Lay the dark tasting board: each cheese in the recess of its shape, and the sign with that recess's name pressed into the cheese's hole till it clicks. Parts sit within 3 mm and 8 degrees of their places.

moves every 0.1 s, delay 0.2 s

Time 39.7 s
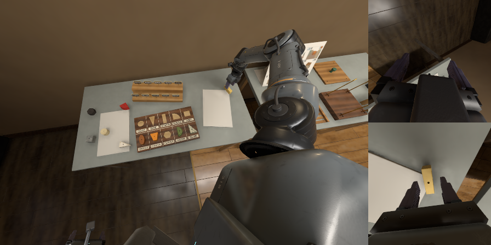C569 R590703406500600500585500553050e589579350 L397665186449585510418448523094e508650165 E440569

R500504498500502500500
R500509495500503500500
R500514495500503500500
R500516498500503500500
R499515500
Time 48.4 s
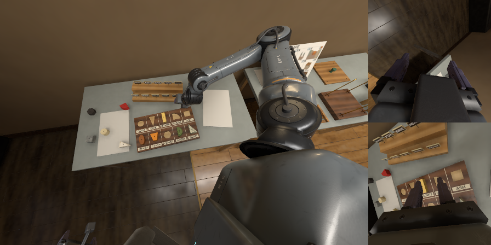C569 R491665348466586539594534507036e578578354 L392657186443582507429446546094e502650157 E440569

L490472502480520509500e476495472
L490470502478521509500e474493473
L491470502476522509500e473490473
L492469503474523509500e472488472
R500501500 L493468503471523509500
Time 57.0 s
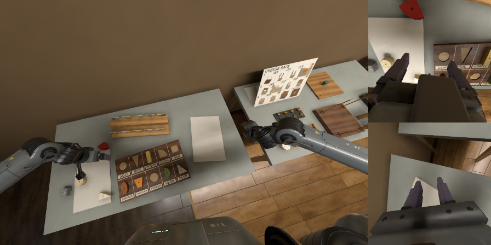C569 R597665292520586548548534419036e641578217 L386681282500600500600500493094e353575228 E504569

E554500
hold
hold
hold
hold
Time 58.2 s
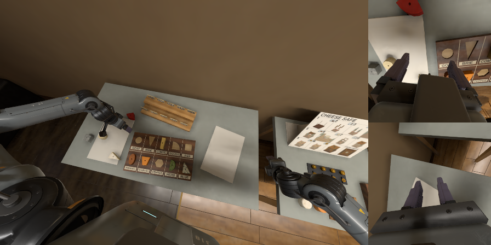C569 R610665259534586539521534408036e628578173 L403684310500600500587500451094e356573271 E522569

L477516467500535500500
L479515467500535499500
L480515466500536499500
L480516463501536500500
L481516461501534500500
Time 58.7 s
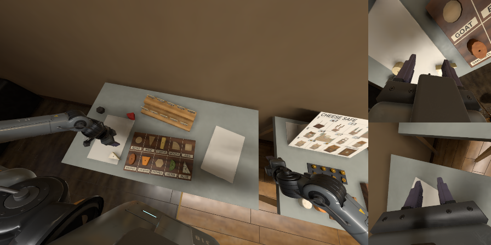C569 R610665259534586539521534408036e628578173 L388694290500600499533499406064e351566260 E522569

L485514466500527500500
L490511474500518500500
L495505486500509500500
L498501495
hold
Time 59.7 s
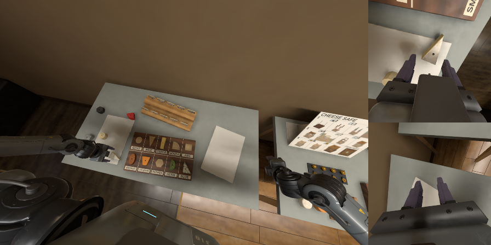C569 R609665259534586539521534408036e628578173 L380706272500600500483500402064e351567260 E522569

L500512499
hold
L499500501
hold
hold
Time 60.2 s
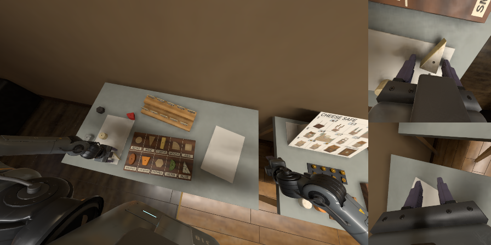C569 R610665259534586539521534408036e628578173 L380712272500600500483500402064e352572263 E522569

hold
L500500500500500500474
hold
hold
hold
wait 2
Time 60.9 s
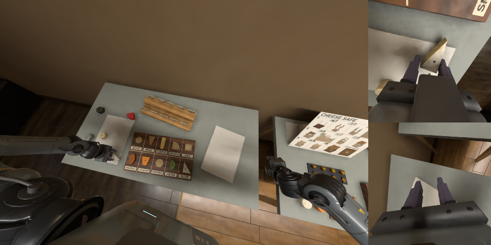C569 R610665259534586539521534408036e628578173 L380712272500600500483500402041e352572263 E522569

L503494503500501500500
L507484508500502500496
L515480519500508500500
L528485531500517500500
L539491537500525500500
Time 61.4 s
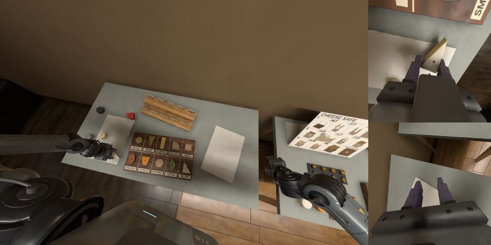C569 R609665259534586539521534408036e628578173 L383707275500600500479500402041e352570262 E522569

L545495537500530500500
L547497532500533500500
L550499527500535500500e521526529
L552500522500535500500
L555499519500534500500
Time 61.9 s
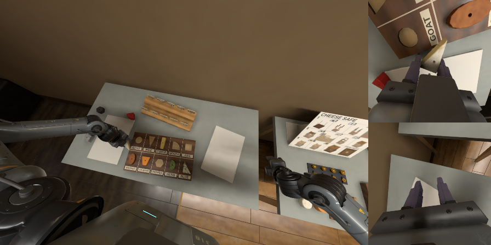C569 R609665259534586539521534408036e628578173 L408703295500600500427500432041e359581273 E522569

L555500512500532500500
L556501507500529500500
L548504504500522500500
L534508501500513500500
L518509499500506500500
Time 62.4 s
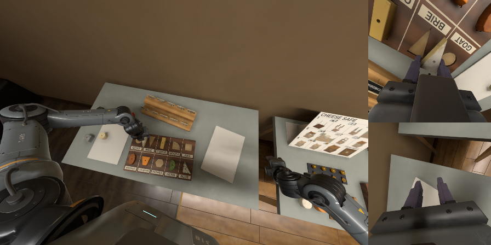C569 R610665259534586539521534408036e628578173 L438704301500600500402500482041e376595289 E522569

L506505499
hold
hold
hold
L500503500
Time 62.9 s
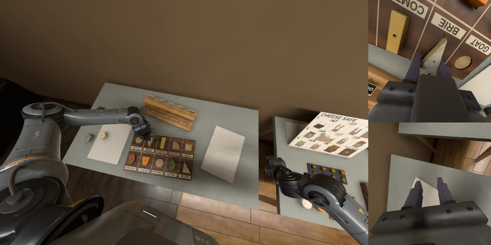C569 R609665259534586539521534408036e628578173 L443706301500600500401500488041e380598291 E522569

L500506500e503500503
L500509499
L500509500
L500506500
hold
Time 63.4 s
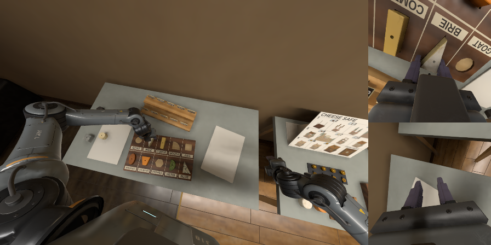C569 R610665259534586539521534408036e628578173 L443710301500600500401500488041e382598292 E522569

hold
L500501500500500500532
hold
hold
hold
hold
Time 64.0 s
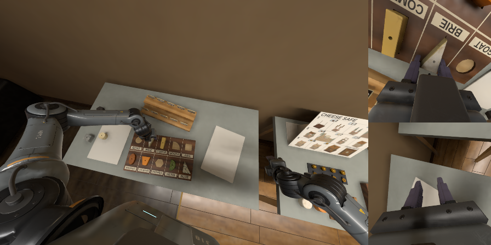C569 R610665259534586539521534408036e628578173 L443710301500600500401500487058e382599292 E522569

hold
L499492501
L498477502500498500500
L488474512500493500500
L472485528500486500500
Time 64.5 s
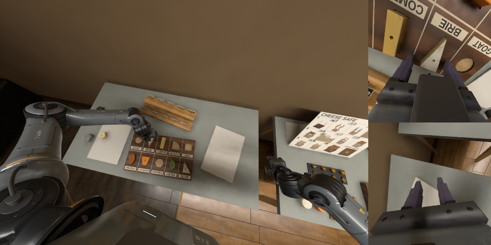C569 R610665259534586539521534408036e628578173 L443706301500600500401500486073e380596291 E522569

L460495539500480500500
L456498543500476500500
L456500543500474500500
L457501543500473500500
L457502542500474500500
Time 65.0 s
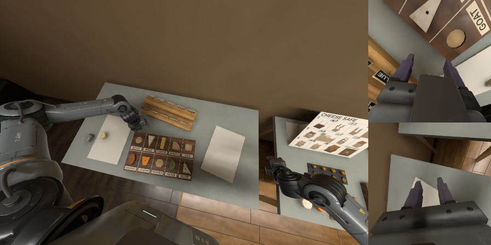C569 R609665259534586539521534408036e628578173 L425701319500600500411500454073e373590288 E522569

L457502542500476500500
L462502537500481501500
L470502529500487501500e508500507
L482501518501492500500
L493500508
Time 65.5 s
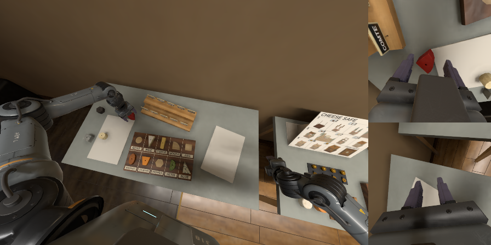C569 R609665259534586539521534408036e628578173 L402702341500600499439499421073e373590288 E522569

hold
hold
L500500500
L501502502497499501500
L506505506493497502500
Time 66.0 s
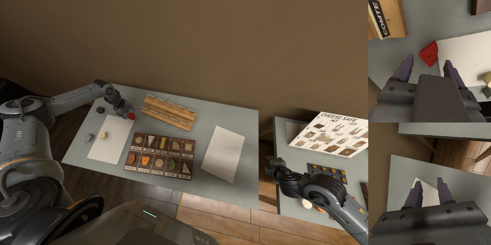C569 R610665259534586539521534408036e628578173 L399703345500600500443500418073e375590290 E522569

L508509506490495503500
L504515499489495503500
L500518494492497502500
L498518495496498501500
L498513497
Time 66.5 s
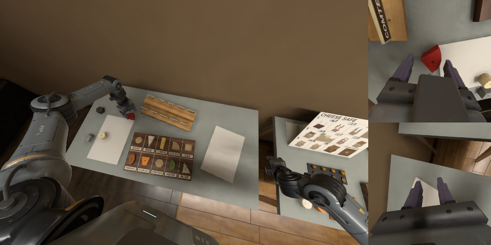C569 R610665259534586539521534408036e628578173 L401708345497599485449486415073e388596297 E522569

L500506499
hold
hold
L500500500500500500474
hold
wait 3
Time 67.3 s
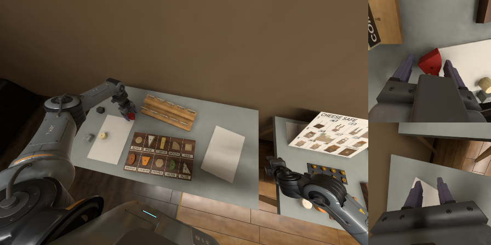C569 R610665259534586539521534408036e628578173 L401712344497598483450484415073e393600299 E522569

hold
hold
hold
L501498499500501500500
L507487495500504500496
L515477490501510500500
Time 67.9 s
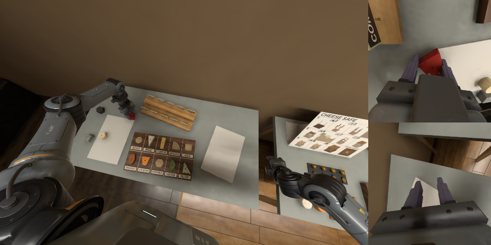C569 R610665259534586539521534408036e628578173 L401712344497598483450484415050e393600299 E522569

L525477483501522500500
L534481476501533499500
L536486475501539499500
L533490477501540499500
L531492479501539498500
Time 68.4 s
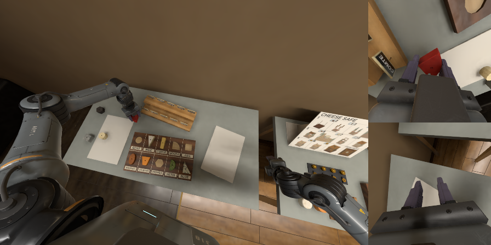C569 R610665259534586539521534408036e628578173 L413702335491599488420485441050e384593296 E522569

L530494479500539498500
L530495480500539498500e504496504
L530496482500539498500e505496505
L528498482500539498500e506498505
L527499481499539498500
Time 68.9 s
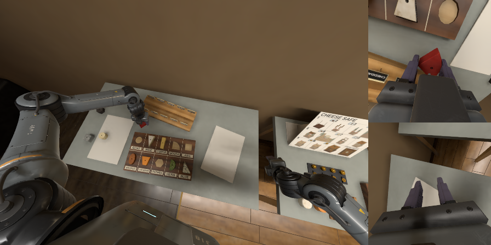C569 R610665259534586539521534408036e628578173 L432698323489599499403489521050e384590297 E522569

L528499481499539498500
L529500482499538498500
L528500482499538498500
L528500481498539498500
L528500481498539498500
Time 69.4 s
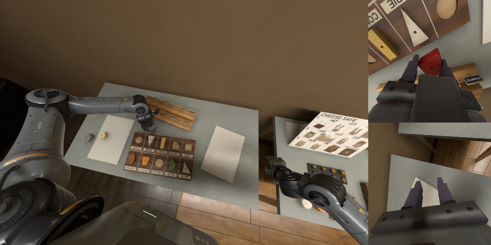C569 R610665259534586539521534408036e628578173 L446698313493600504437492577050e388591299 E522569

L529500480498539499500
L530500479498539499500
L530499479498539499500e526500511
L531499478498540500500e530502511
L533500477498539500500e533504510
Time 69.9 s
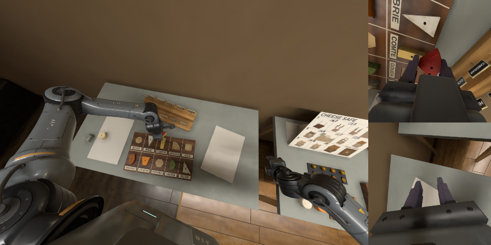C569 R610665259534586539521534408036e628578173 L464698301499600503515497599050e400593305 E522569

L536504474498539500500
L536507474498538500500
L527516480499529501500
L515522489499518500500
L506515495500509500500
